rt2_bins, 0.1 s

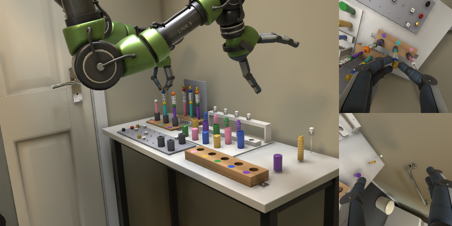R 578 -348 300, 78 -24 -58, 47 -39 79, 126, tips 0 -75 146, 12 74 147, -12 74 147. L 652 295 169, 1 -1 -100, -36 93 -1, 11, tips 0 15 145, 12 -14 147, -12 -13 146. Base. Camera -174 -952 416, 55 80 -24, 81 -58 -7

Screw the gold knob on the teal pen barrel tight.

0 128 128 128 128 128 128 0 128 128 128 128 128 128 128 128 128 128 128 128 128 128 160 230 128 128 128 128 128 128 128 128 128 128 128 128
